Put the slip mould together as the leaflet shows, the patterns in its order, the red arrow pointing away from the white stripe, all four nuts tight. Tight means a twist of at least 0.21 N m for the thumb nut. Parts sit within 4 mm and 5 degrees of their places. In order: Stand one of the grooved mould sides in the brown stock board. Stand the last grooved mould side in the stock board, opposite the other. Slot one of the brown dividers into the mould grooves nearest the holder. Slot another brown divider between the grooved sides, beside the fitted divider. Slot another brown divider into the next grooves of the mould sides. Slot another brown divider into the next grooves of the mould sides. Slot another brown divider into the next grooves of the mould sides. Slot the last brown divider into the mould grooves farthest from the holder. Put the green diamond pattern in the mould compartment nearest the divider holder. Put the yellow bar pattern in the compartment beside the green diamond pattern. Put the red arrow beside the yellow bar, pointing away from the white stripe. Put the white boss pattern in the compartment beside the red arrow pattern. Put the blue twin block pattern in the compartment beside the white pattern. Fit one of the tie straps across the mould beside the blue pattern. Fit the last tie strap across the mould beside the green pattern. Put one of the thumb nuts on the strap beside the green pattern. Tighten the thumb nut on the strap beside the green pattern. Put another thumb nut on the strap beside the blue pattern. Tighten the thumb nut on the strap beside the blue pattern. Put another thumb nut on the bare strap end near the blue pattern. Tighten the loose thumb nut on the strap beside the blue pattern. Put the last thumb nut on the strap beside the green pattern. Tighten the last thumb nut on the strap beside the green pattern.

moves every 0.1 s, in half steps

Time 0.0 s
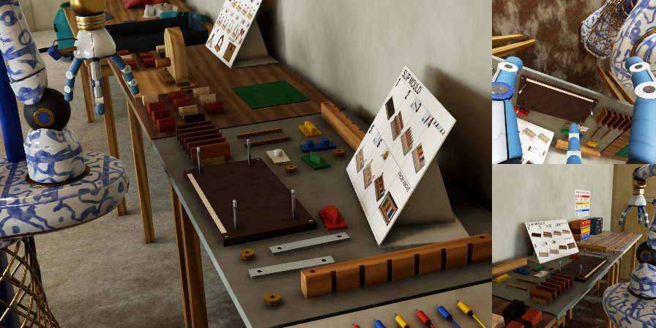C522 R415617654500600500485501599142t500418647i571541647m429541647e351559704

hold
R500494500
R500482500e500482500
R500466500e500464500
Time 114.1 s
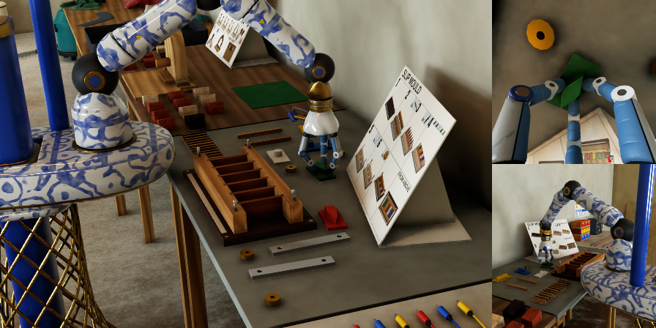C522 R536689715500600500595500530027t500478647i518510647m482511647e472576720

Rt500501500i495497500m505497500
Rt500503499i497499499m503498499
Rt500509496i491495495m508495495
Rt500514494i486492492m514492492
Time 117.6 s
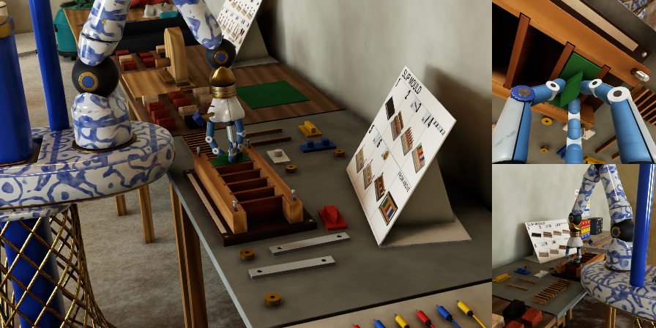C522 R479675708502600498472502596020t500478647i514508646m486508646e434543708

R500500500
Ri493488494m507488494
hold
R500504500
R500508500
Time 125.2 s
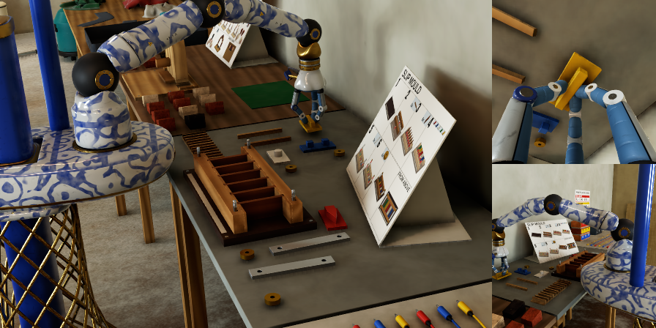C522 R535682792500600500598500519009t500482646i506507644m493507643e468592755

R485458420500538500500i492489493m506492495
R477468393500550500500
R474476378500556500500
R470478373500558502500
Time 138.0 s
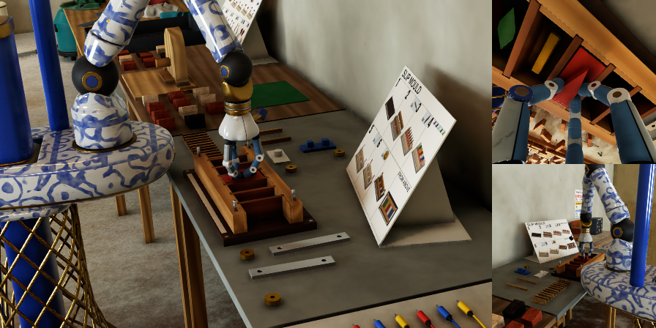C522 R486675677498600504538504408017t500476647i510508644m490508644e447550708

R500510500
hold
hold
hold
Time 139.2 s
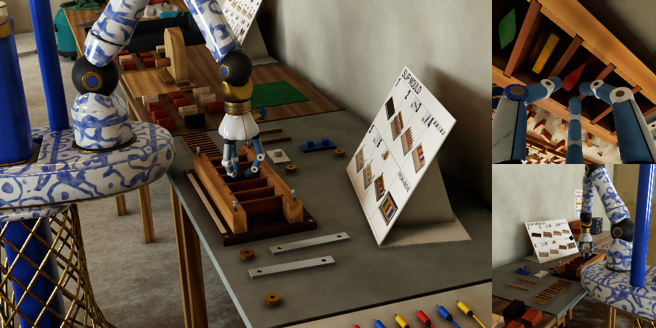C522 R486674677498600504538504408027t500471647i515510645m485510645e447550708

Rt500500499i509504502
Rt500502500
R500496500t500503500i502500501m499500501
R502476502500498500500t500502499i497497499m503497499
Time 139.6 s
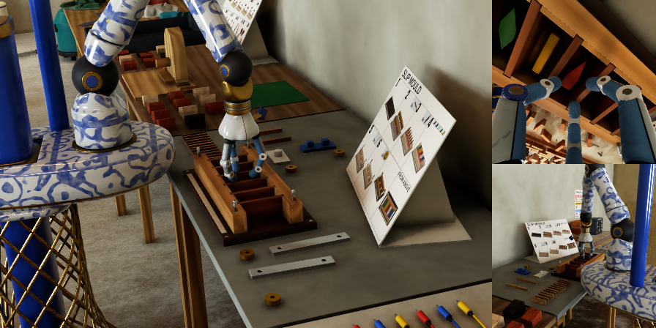C522 R486674677498600504538504408039t500472647i523514647m477514647e447550708

R504456511500492500500t500501500i500499500m500499500
R513454543500474498500m499500500
R526464577500456498500
R534480603500442498500i501501500
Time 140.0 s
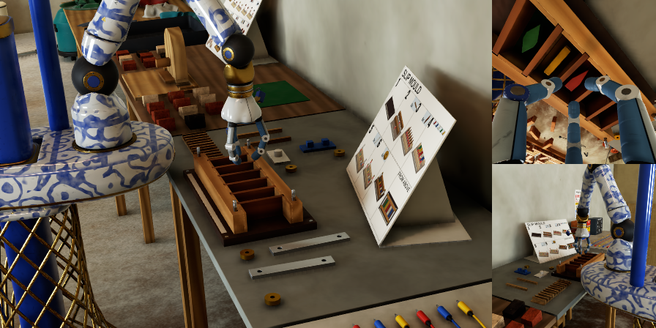C522 R489666685498600503554503416037t500473647i523513646m477513646e440546712

R538492614500434498500
R541498618500430498500
R541500620501430496500
R541500620501430496500
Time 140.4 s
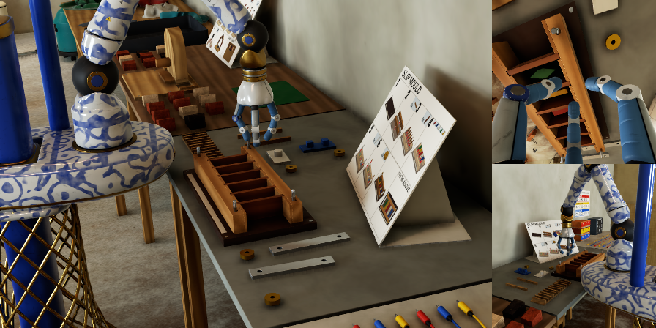C522 R496664707498600502584502447038t500473647i523513646m477513646e440546719

R541498620500430498500
R541500620500430498500
R539506616500432498500
R531530594500446498500
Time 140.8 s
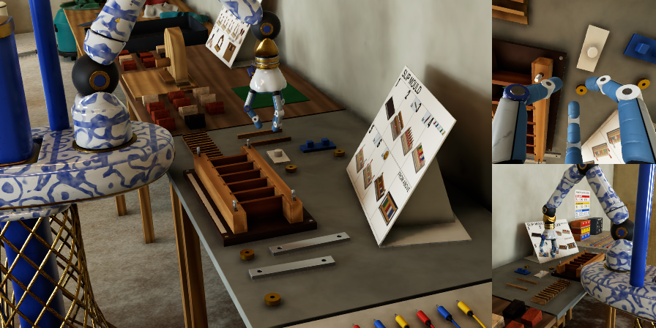C522 R506665735499600500600501501038t500473647i523513646m477513646e444550727

R523556567500462498500
R514558535500480498500
R504546513502492498500
R500524500
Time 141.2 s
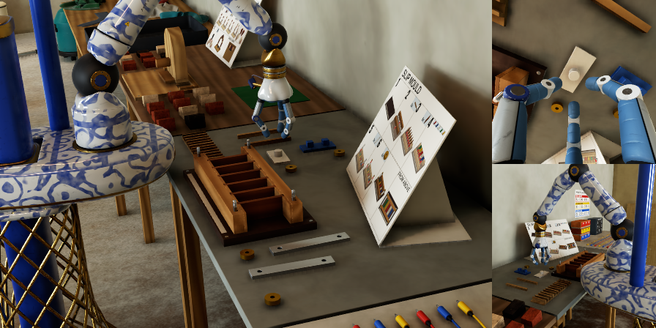C522 R509676745500600500598500520038t500473647i523513646m477513646e452556732

R500508498
hold
R498500498
R500502498
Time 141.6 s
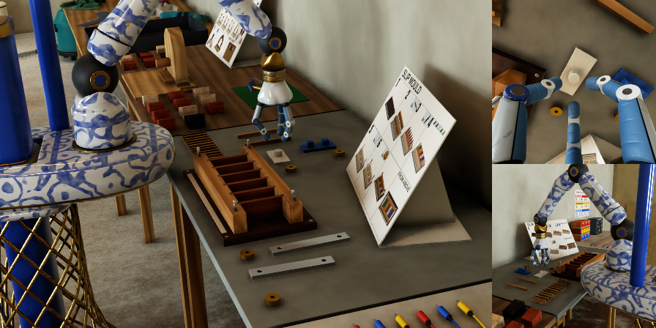C522 R509677745500600501598500520038t500473647i523513646m477513646e453557731

R500514500
R500530502498498500500
R500540502
R500542500
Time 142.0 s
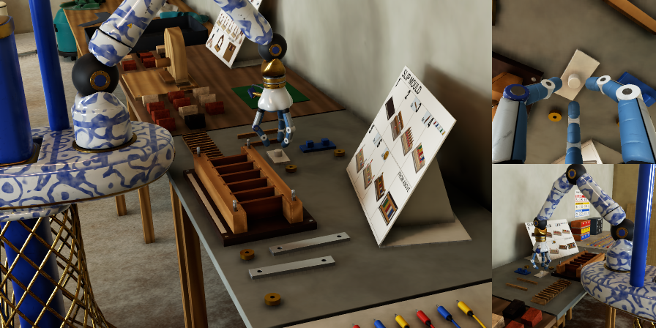C522 R509682745500600500598500520038t500473647i523513646m477513646e455559733

R500538500
R500528500
R500514500
hold
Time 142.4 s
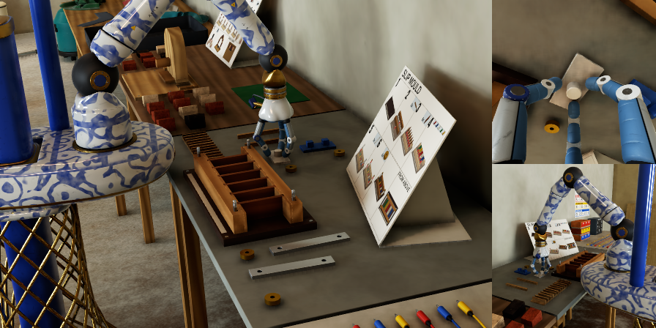C522 R509688745500600500598500520038t500473647i523513646m477513646e458563734

hold
R500500500
Rt500503500i498499500m502499500
Rt500505500i496498500m504498500
Rt500505500
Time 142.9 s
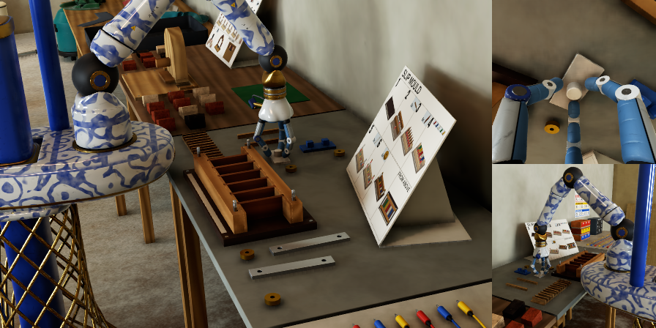C522 R509688745500600500598500520034t500475647i522513646m478512646e458563734

Rt500505500i496498500m504498500
Rt500505500i496498500m504498500
Rt500505500i496498500m504498500
Rt500505500i496497500m504498500
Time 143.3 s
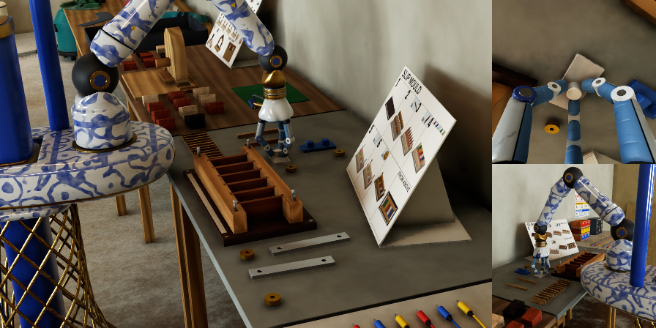C522 R509688745500600500598500520023t500482647i517510647m483510647e458563734

Rt500505500i496497500m504497500
Rt500503500i496497500m504497500
Rt500503498i496498498m503498498
Rt500508496i490494495m509495495
Rt500512494i485491491m515491491
Rt500513493i484491490m516491490
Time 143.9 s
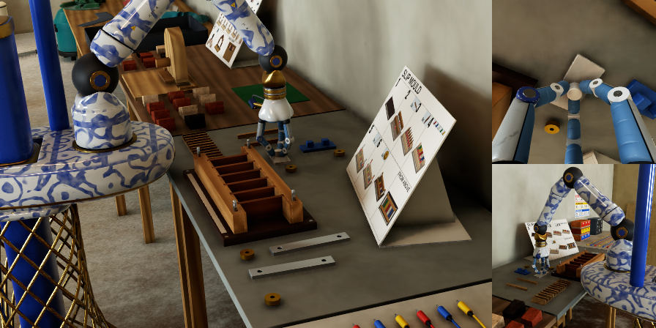C522 R509688745500600500598500520017t500485646i515508647m486508646e458563734

Rm516491491
Rt500512494
hold
Ri485491491
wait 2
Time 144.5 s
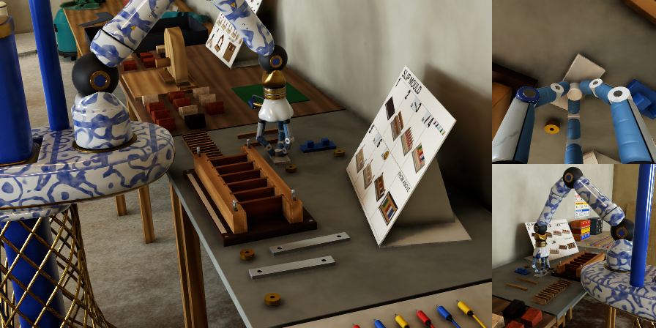C522 R509688745500600500598500520016t500485646i514508646m486508646e458563734

R500476500
R498448498
R497418493500504500500
R495404483500510500500
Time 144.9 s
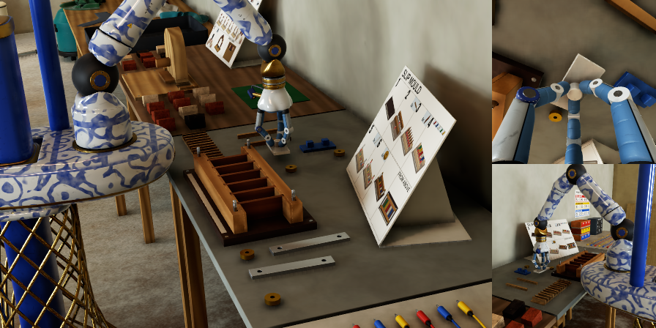C522 R509679744501600500598500519016t500485646i514508646m486508646e453558732

R488416449500528500500
R480440412500548500500
R474472388500560502500
R471494380500564502500e483484471
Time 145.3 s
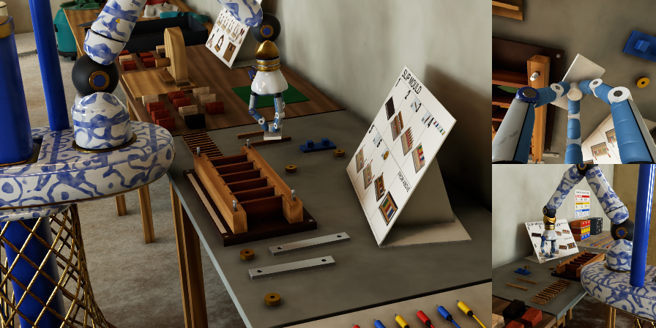C522 R505666728501600500599499489016t500485646i514508646m486508646e444549725

R472504378500566502500e492490474
R472506378500568500500
R472506378498568500500
R472506376498566500500
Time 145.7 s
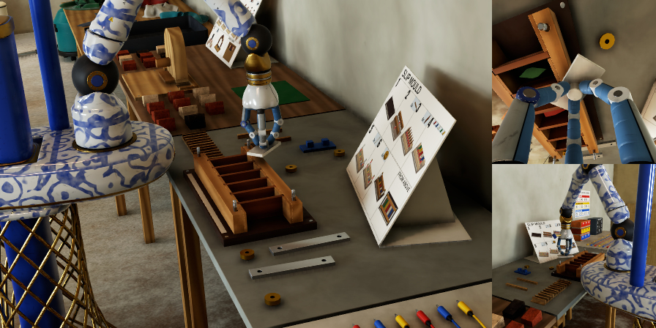C522 R499667702501600500583500444016t500485646i514508646m486508646e443547718

R472506378500566502500
R471506380500566502500
R474504388498560500500
R476504401498554500500
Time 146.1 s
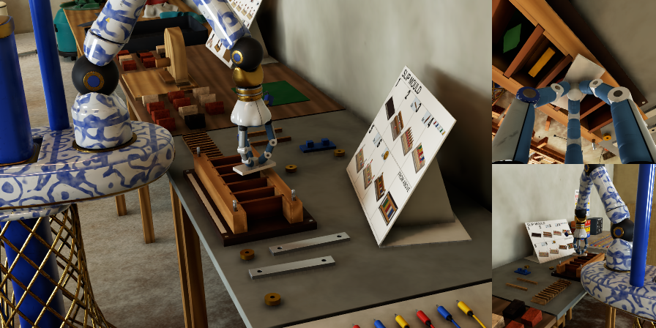C522 R493668677500600501548500412016t500485646i514508646m486508646e445549711

R482504426498540500500
R488502449498528500500
R496500475
hold
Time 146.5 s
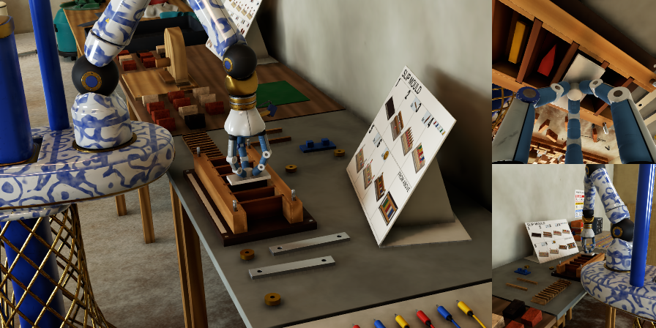C522 R491669665501600500527500404016t500485646i514508646m486508646e447550707

R500500500
hold
hold
hold
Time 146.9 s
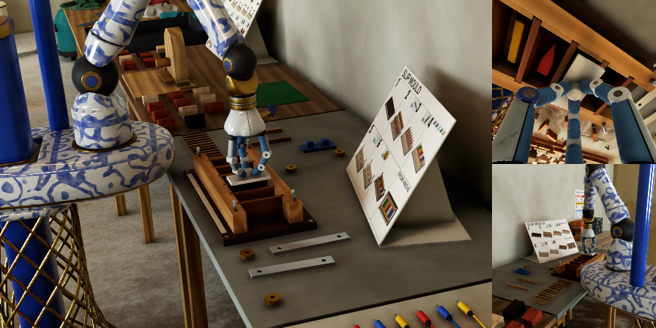C522 R491669665501600500528500404016t500485646i514508646m486508646e447550707

R502512502500500502500
R502522502502500502500
R502526502
R500524502
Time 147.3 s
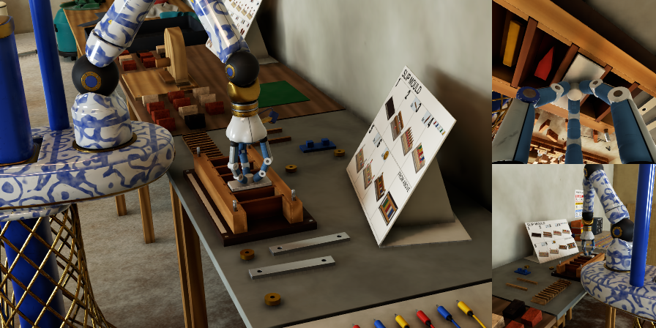C522 R491673666499600500528501404016t500485646i514508646m486508646e450552706

hold
R500504500
hold
hold
R500506500
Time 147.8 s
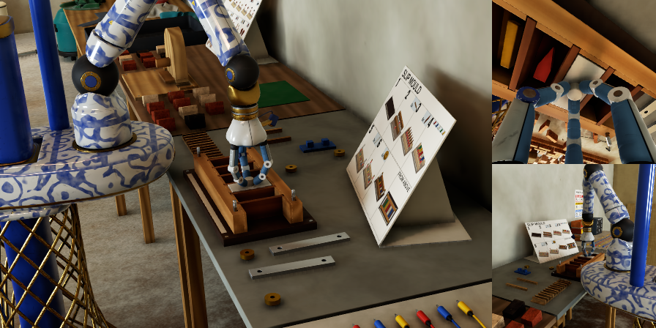C522 R491675666500600500528501404016t500485646i514508646m486508646e451553706

R500510500
R500508500
hold
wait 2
Rt500506497i492495496m508496496
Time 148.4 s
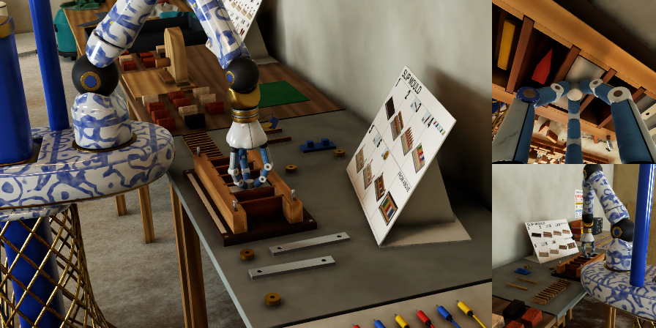C522 R491676666500600500528501404016t500485646i514508646m486508646e452554705

R500498500t500499500i499500500m501500500
R500496500i501500500m499500500
R500492500t500499500i501501500m499501500
R500490500t500498500i501501500m498501500
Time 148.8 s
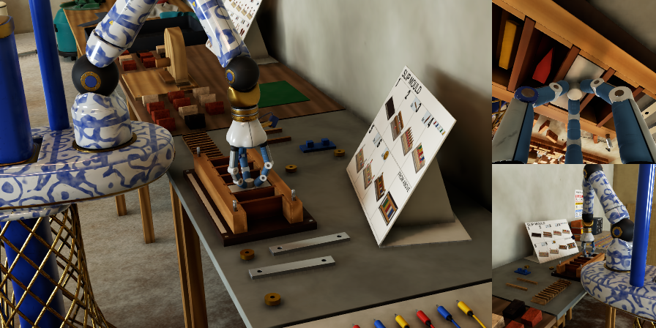C522 R491675666500600500528501404020t500483646i516509647m484509647e452553705

R500492500t500498500i502501500
R500494498t500492500i507504500m493504500
Rt500492500i506503500m494503500
Rm495503500
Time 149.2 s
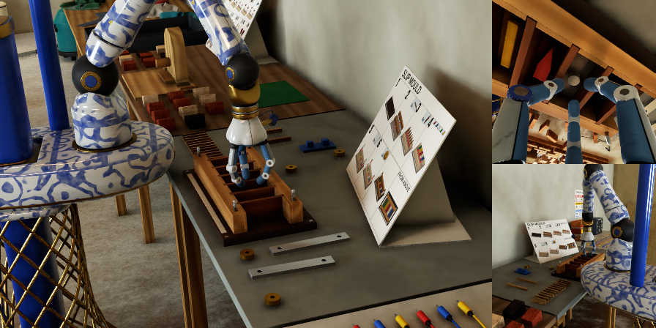C522 R491674666500600500528501404034t500475646i522512647m478512647e451553706

Ri502501500
R500498502t500499500i501501500
R502484511t500499500
R508470524
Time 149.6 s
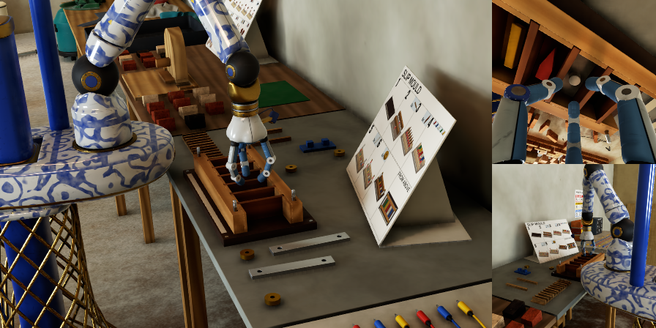C522 R491672667500600500528500404037t500474646i523513647m477513647e450552706

R524476553
R537492581500502500500
R546500601
R547500609
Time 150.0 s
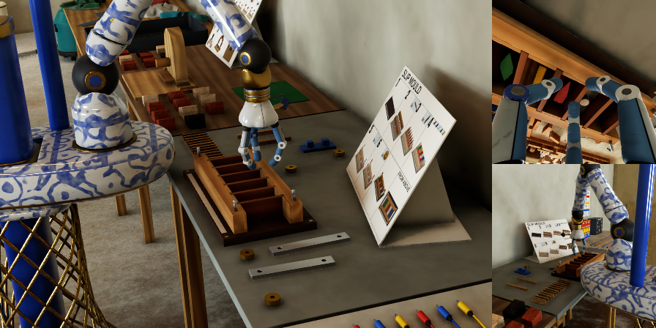C522 R499670685500600500527500404037t500473646i523513647m477513647e449551715

R547500609500502500500
R549502609
R549502609
R549502609
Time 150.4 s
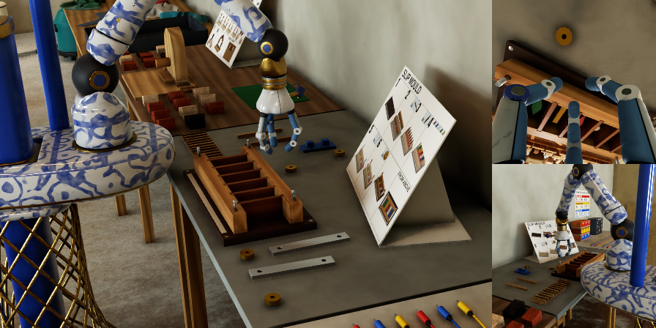C522 R509670708499600500526500403038t500473646i523513647m477513647e451554726

R549502609500502498500
R548502611
R548500611
R549500609502502500500
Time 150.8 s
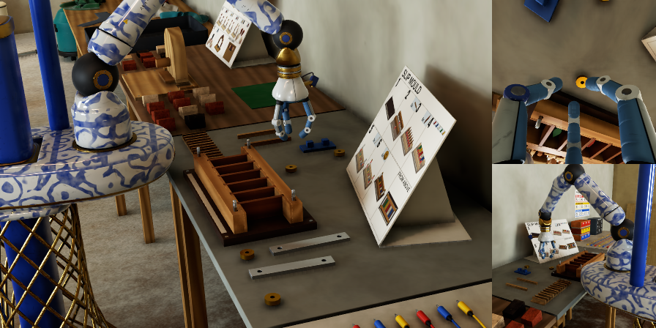C522 R520670731500600500525500403038t500473646i523513647m477513647e454559737

R549502609
R549504608500502498500
R542510598
R535518581
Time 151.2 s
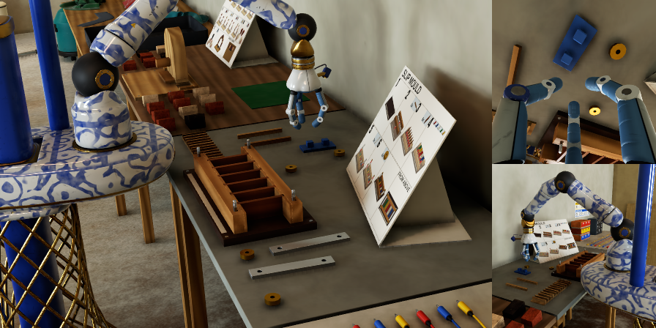C522 R529672753499600499523500403038t500473646i523513647m477513647e458569747

R522528548
R509532518
R504522503
hold
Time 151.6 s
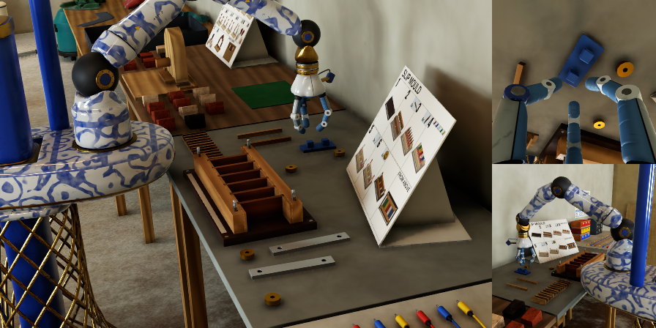C522 R531677758500600500523500403038t500473646i523513647m477513647e461575750

hold
hold
R498514500500504498500
R500530500500506498500
R500540500
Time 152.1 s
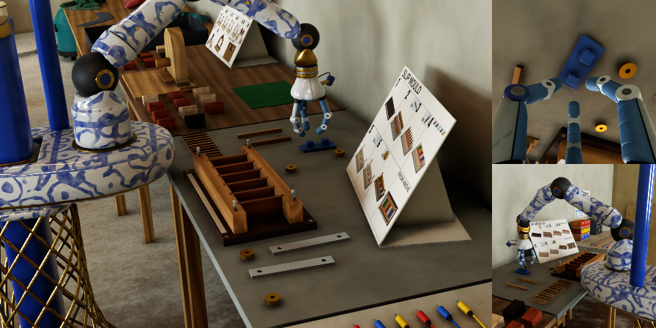C522 R531680758501600500521500402038t500473646i523513647m477513647e461576750

R500540498500502500500e509522510
R498536500500502500500
R500526502
R500514500
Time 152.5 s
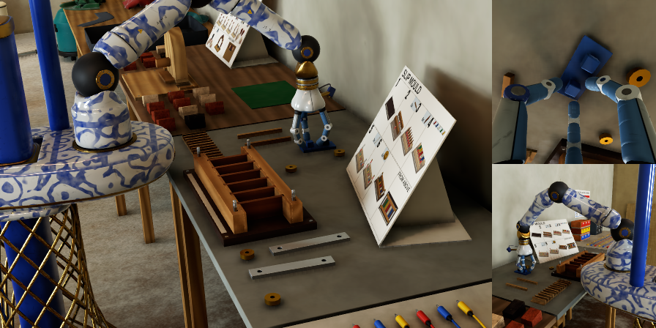C522 R531687758500600500520500402038t500473646i523513647m477513647e463580752

R500504498
hold
hold
Rt500502500i497498500m503499500
Rt500504500i495497500m504498500
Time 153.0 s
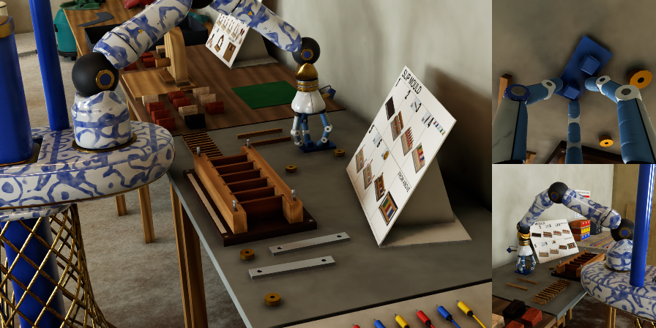C522 R531688758501600500520500402035t500474646i522513647m478513647e463580752

Rt500504500m504497500
Rt500504500i495497500m504497500
Rt500504500i495497500m504497500
Rt500504500i495497500m505498500
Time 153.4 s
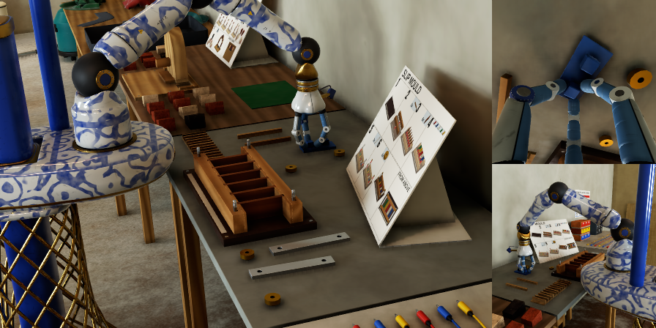C522 R531688758501600500520500402023t500480646i516509647m483509647e463580752

Rt500504500i495497500m505498500
Rt500502500i499499499m505497500
Rt500502499i496498498m503498498
Rt500507497i490494495m509495495
Rt500510496i486492493m512493493
Rt500509496m511494494
hold
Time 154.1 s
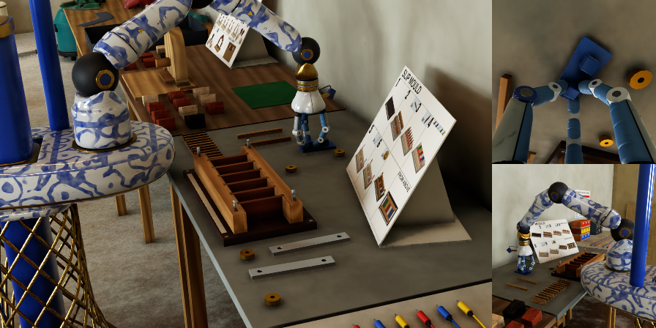C522 R531688758501600500520500402018t500482646i514508647m486508646e463580752

hold
R498476498
R497450491
R487430469
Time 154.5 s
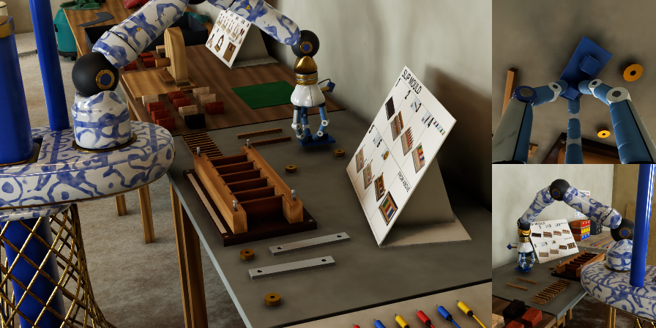C522 R531682756501600500520500402018t500482646i514508647m486508646e462577751

R477424441
R464442411500498500500t500509496m512494494
R456468389t500510495i486491492m513493493
R453484381500498502500t500512494i484490490m515492491
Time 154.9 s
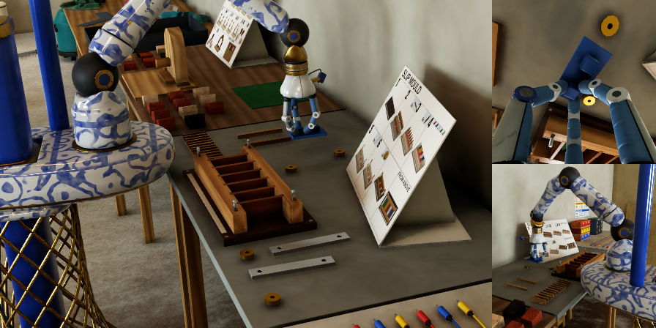C522 R523672737502600500521500402017t500482646i514508647m486508646e456564742

R453488379500498502500i483490490m516491491
R453490379500498502500
R451490378500498502500
R453490381
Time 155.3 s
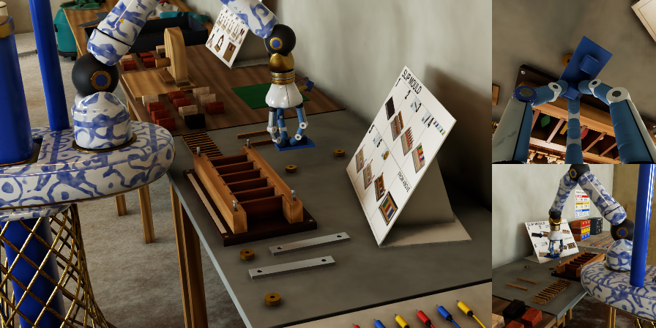C522 R513669711501600501523501403017t500482646i514508647m486508646e452556730

R453490381500498502500
R453490381
R453488381498498500500
R453488381498496500500
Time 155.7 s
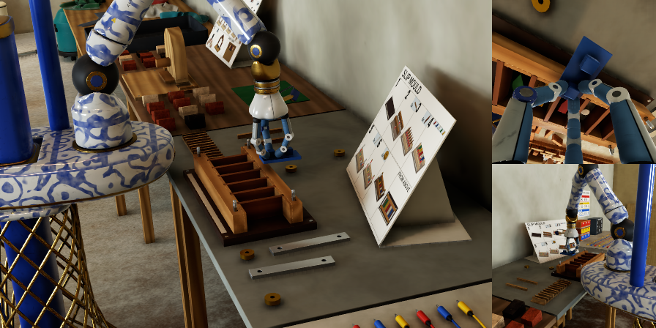C522 R503667686502600501524500403017t500482646i514508647m486508646e449552718

R453490381t500508497i488493494m511495495
R453490381t500509496i487492493m512494494
R453490383500498502500t500508496i488493493m511495494
R455492391
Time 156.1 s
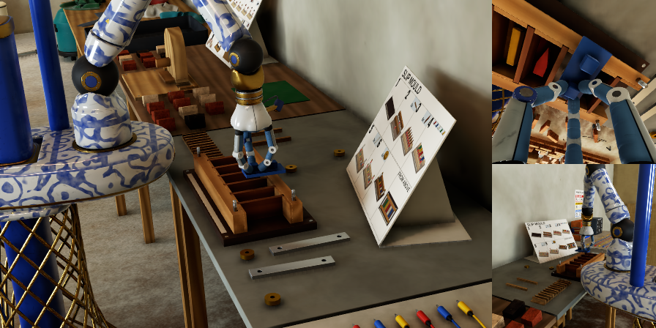C522 R493665661501600501526501404017t500482646i514508647m486508646e448550706

R463500405500498500500
R476514437t500509496i487492493
R489526470t500508497i488493494m511495495
R497522491
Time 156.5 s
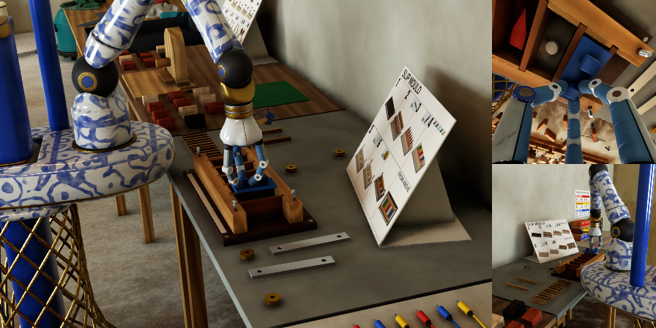C522 R489669650501600501527501404018t500482646i514508647m486508646e449553698

R500508498498500500500
hold
hold
R504510503498500500500
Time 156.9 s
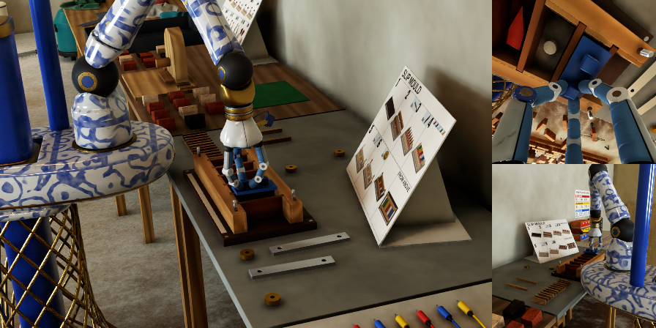C522 R489669649501600500527500404018t500482646i514508647m486508646e450553698

R506520501
R506524501498500500500
R502520500e514510500
R500512502e510508502
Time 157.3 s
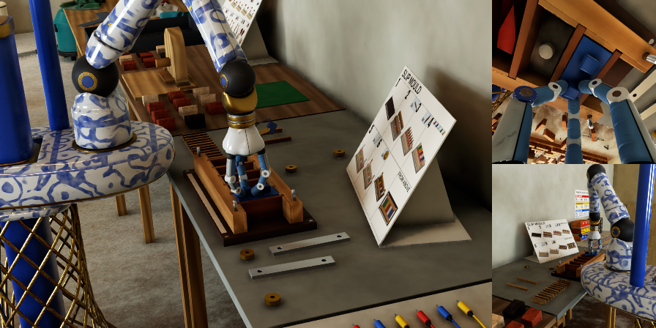C522 R490674650501600499527499404018t500482646i514508647m486508646e453555698

R500504500e504502501
hold
hold
R500506500
R500512500
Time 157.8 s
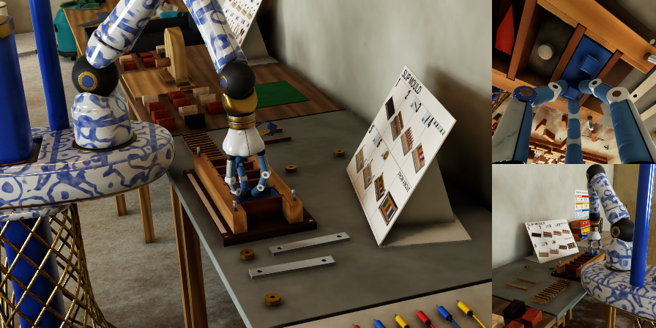C522 R490674650501600499527499404018t500482646i514508647m486508646e454556697

R500510500
hold
hold
Rt500506497i490495495m508497496
R500498500t500502499i497498499m503499499
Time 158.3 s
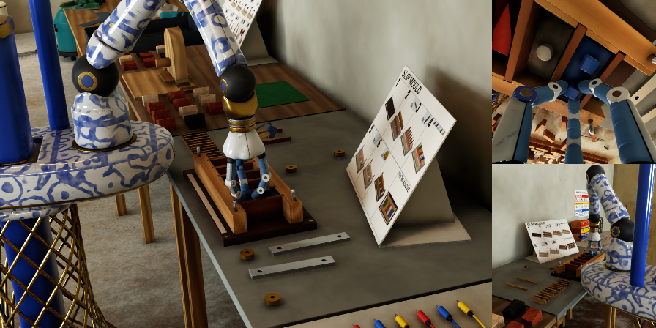C522 R490676650501600499527499404018t500482646i514508647m486508646e454556697

R500496500t500499500i501500500m499500500
R500494500t500499500i501501500m499501500
R500492500t500498500i501501500m498501500
R500490500t500498500i501501500m498501500
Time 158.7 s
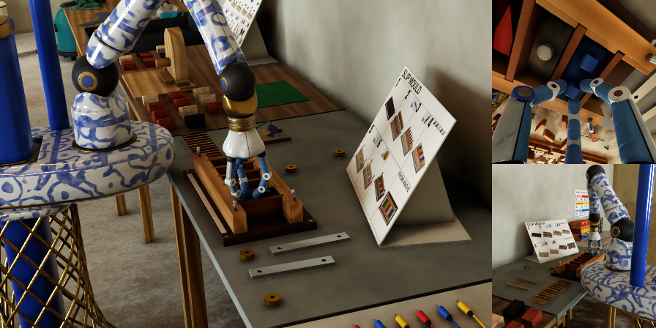C522 R490675650501600499527499404022t500480646i517509648m484509646e454556697

Rt500495500i506503499m495503500
Rt500494500i507504499m494504500
Rt500496500
Ri503502500m497502500
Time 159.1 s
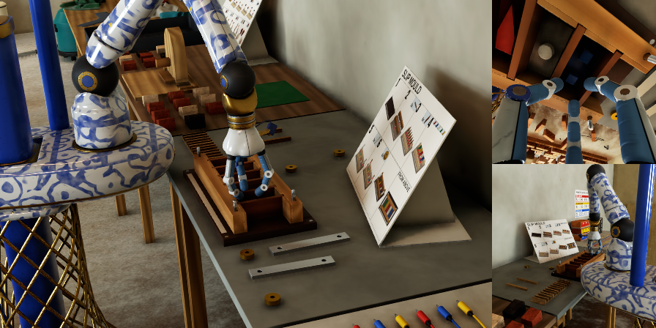C522 R490674650501600499527499404033t500475646i522512647m480512646e453556698

R500498500m498501500
R500490500
R498482500
R498486500
